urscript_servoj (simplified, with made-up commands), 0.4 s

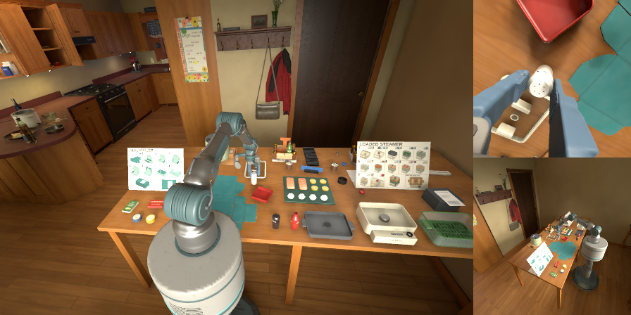R joints 11 68 70 0 42 -30, 691 -123 857, -1 0 -100, -33 94 1, 40. Torso joints 318. Base. Camera -411 -272 1730, 82 18 -55, 17 -98 -7
servoj([0.1852, 1.1828, 1.2286, 0.0052, 0.7327, -0.5253])
rq_move(141)
set_torso([0.318])
set_base([0.000, 0.000, 0.0000])

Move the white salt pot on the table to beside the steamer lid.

servoj([0.1847, 1.1732, 1.2357, 0.0067, 0.7351, -0.5260])
rq_move(98)
